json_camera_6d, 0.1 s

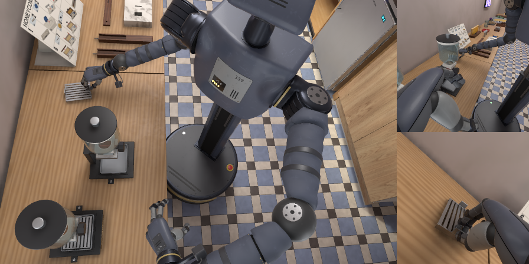R -519 -213 1339, -47 42 78, -85 2 -52, 0, tips 15 40 124, 23 53 125, 6 53 125, -10 41 65, -21 39 58. L -68 241 808, 27 -15 95, 72 69 -9, 76, tips 15 -1 124, 23 -92 125, 7 -92 126, -10 -40 65, -21 -39 59. Base. Camera 2020, 15 -39 -91
{"right": {"position": [-0.519, -0.213, 1.339], "rotation": [0.232, 0.908, -0.350, -0.854, 0.018, -0.519], "gripper": 0.000, "thumb": [0.015, 0.040, 0.124], "index": [0.023, 0.053, 0.125], "middle": [0.006, 0.053, 0.125], "ring": [-0.010, 0.041, 0.065], "little": [-0.021, 0.039, 0.058]}, "left": {"position": [-0.068, 0.241, 0.808], "rotation": [0.638, -0.711, -0.296, 0.721, 0.687, -0.095], "gripper": 0.076, "thumb": [0.015, -0.001, 0.124], "index": [0.023, -0.092, 0.125], "middle": [0.007, -0.092, 0.126], "ring": [-0.010, -0.040, 0.065], "little": [-0.021, -0.039, 0.059]}, "base": [0.000, 0.000, 0.000]}

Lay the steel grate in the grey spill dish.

{"right": {"position": [-0.518, -0.217, 1.330], "rotation": [0.232, 0.908, -0.350, -0.850, 0.014, -0.526], "gripper": 0.000, "thumb": [0.023, 0.085, 0.093], "index": [0.018, 0.030, 0.112], "middle": [0.004, 0.030, 0.110], "ring": [-0.010, 0.041, 0.062], "little": [-0.020, 0.040, 0.055]}, "left": {"position": [-0.068, 0.241, 0.808], "rotation": [0.638, -0.711, -0.296, 0.721, 0.687, -0.094], "gripper": 0.076, "thumb": [0.015, -0.001, 0.124], "index": [0.023, -0.093, 0.125], "middle": [0.007, -0.093, 0.126], "ring": [-0.010, -0.040, 0.065], "little": [-0.021, -0.039, 0.059]}, "base": [0.000, 0.000, 0.000]}
